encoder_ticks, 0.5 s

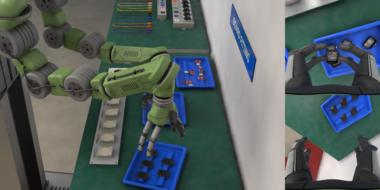R joints 20 33 57 29 105 165 36, 596 -383 1052, 0 0 -100, 65 76 0, 126, tips 18 -74 147, 18 74 147, -18 74 147, -18 -74 147. L joints -17 3 68 27 131 133 46, 518 63 867, -12 3 -99, 20 98 1, 26, tips 18 21 131, 18 -21 130, -18 -24 132, -18 24 132. Torso joints 712. Base. Camera 653 -1370 1883, -10 83 -55, 99 12 0
2273,2419,2699,2375,3239,3926,2452,126,18,-74,147,18,74,147,-18,74,147,-18,-74,147,1855,2084,2825,2350,3539,3564,2574,26,18,21,131,18,-21,130,-18,-24,132,-18,24,132,712,0,0,2048

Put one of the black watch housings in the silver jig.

2273,2419,2698,2376,3239,3925,2453,126,18,-74,147,18,74,147,-18,74,147,-18,-74,147,1687,2007,2860,2421,3552,3604,2803,26,18,21,130,18,-21,130,-18,-15,129,-18,15,128,712,0,0,2048
